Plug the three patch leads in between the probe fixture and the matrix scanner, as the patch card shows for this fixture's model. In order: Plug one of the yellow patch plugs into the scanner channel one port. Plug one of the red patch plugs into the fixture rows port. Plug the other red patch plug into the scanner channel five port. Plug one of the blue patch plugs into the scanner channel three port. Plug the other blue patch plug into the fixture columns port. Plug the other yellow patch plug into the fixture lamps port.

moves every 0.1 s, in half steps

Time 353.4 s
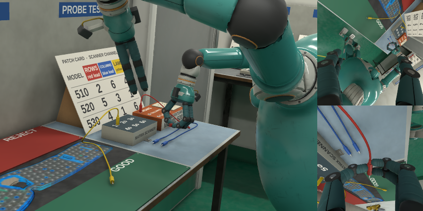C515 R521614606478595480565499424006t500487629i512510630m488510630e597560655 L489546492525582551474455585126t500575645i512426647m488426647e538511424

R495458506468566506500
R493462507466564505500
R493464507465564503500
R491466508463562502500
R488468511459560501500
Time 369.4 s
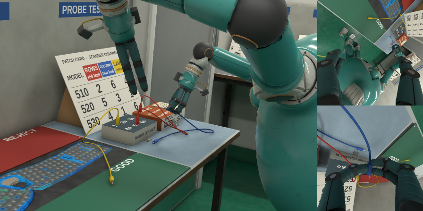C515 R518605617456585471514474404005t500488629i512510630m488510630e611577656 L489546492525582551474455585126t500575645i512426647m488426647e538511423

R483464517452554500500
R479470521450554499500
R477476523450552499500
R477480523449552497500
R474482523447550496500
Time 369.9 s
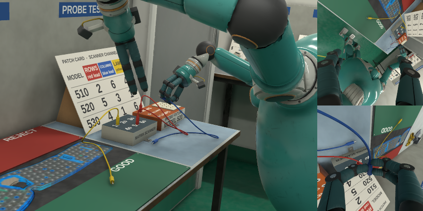C515 R512597622440569459469433432005t500488629i512510630m488510630e616583655 L489546492525582551474455585126t500575645i512426647m488426647e538511423

R472486526446548495500
R470490527447548493500
R472492526446548495500
R472496526446548495500
R469498526445546496500
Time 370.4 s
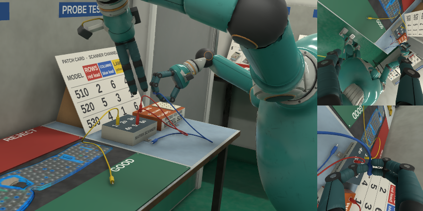C515 R503594630424550458447415494005t500488629i512510630m488510630e618591651 L489546492525582551474455585126t500575645i512426647m488426647e538511423

R468500527443544498500
R468500527440542498500
R468498527442542499500
R466500529442542499500
R465502530439540502500
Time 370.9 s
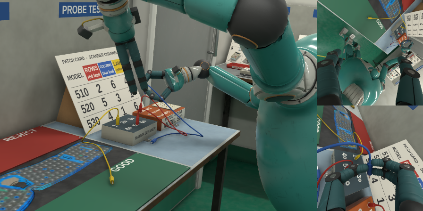C515 R494593638410530468456432559005t500488629i512510630m488510630e616600643 L489546492525582551474455585126t500575645i512426647m488426647e538511423

R465508530439538505500
R465516530437536508500
R465530528437536511500
R470548522438536512500
R480556514445530510500
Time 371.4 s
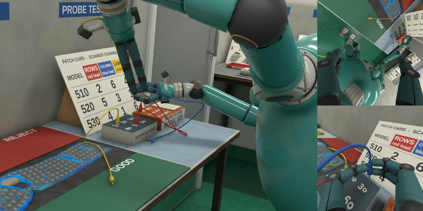C515 R485601646401509488487480597005t500488629i512510630m488510630e612610628 L489546492525582551474455585126t500575645i512426647m488426647e538511423

R491556508458522508500
R497544503475514504500
R500532500490508502500
R499516499
R500510500
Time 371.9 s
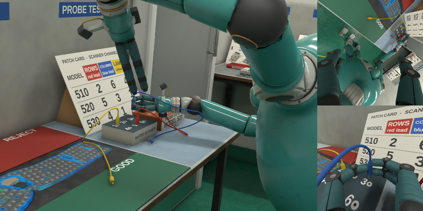C515 R484610647400504496496495600005t500488629i512510630m488510630e611615619 L489546492525582551474455585126t500575645i512426647m488426647e538511423

hold
hold
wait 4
R500504497t500512493i500490495m500489495
R501508499503500500500t500513492i500489494m500489494
R501514499
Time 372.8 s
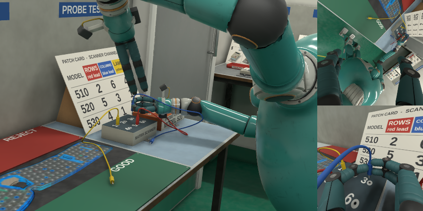C515 R484612647400504496496494600005t500488629i512510630m488510631e611615619 L489546492525582551474455585126t500575645i512426647m488426647e538511423

R501516499504500501500t500513492m500489494
R501518499
R501518499
R500514500
R500510500
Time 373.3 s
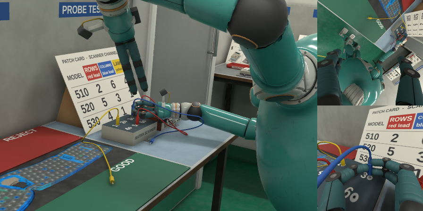C515 R484616646400504497496492600004t500489629i512510630m488510631e611616617 L490546492525582551474455585126t500575645i512426647m488426647e538511423

R500508500
hold
hold
R499506499
R501510499
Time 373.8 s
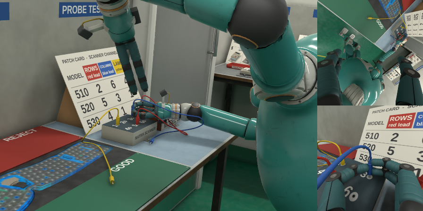C515 R484616646400504496496492600004t500489629i512510630m488510631e611616617 L490546492525582551474455585126t500575645i512426647m488426647e538511423

R501514499
R501518499
R501518499
R504520498
R504524498500498497500
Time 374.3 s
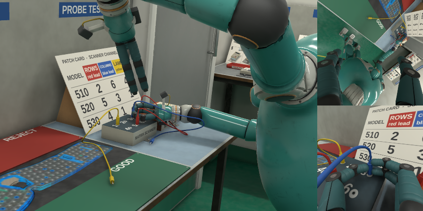C515 R485618646400503496496492600004t500489629i512510630m488510631e611616616 L490546491525582551474455585126t500575645i512426647m488426647e538511423

R504528498
R504532498
R504528498
R504532498
R507538498
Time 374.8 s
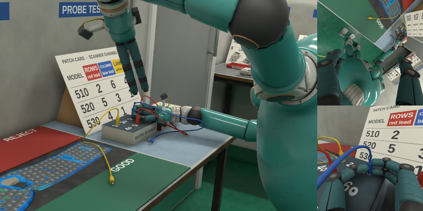C515 R485619646400503496496492600005t500489629i512510631m488510631e610616616 L490546491525582551474455585126t500575645i512426647m488426647e538511423

R507542498
R507546498t500513491i500487493m500488493
R499502501499500499500 L497500503
hold
R499500501500500500500 L497498503
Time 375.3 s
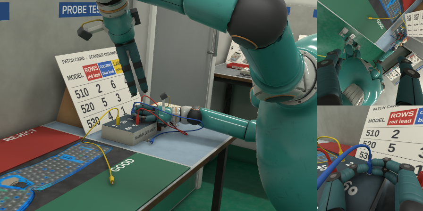C515 R485619647400504496495492600005t500488630i512510631m488509631e611617616 L489546492526582551474455585126t500575645i512426647m488426647e538511424

R500502500
hold
hold
R500502500499500499500t500510494i500491496m500492496
Rt500503498i500497499m500497499
